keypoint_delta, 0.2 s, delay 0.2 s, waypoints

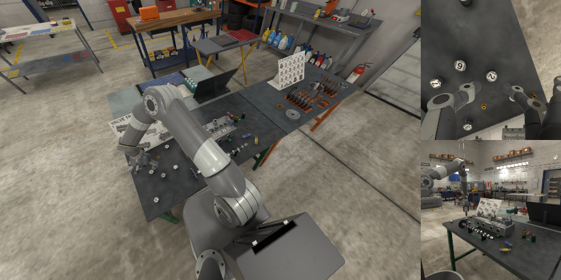R -411 872 388, 1 100 0, -100 1 -3, 42, tips 0 -34 176, 30 125 157, 0 32 178, -30 125 157. Base. Head -26 55. Camera 959, 0 82 58, 100 0 0

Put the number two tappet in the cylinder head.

R498510498503500502494499500t500500500i500500500m500500500r500499501 B499500500 E501500
